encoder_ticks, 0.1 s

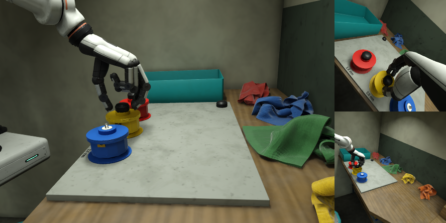R joints -17 -13 128 10 36 -41, 490 194 902, 0 -1 -100, 82 57 0, 50, tips 22 31 176, 34 102 178, 9 102 178, -14 57 94, -30 55 85. Torso joints 355. Base. Camera 898 -397 1095, -40 87 -30, 92 40 -5
1854,1898,3502,2167,2462,1581,50,22,31,176,34,102,178,9,102,178,-14,57,94,-30,55,85,355,0,0,2048

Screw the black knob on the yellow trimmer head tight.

1895,1924,3479,2283,2534,1324,41,22,36,176,33,97,178,9,97,178,-14,57,94,-30,55,85,355,0,0,2048
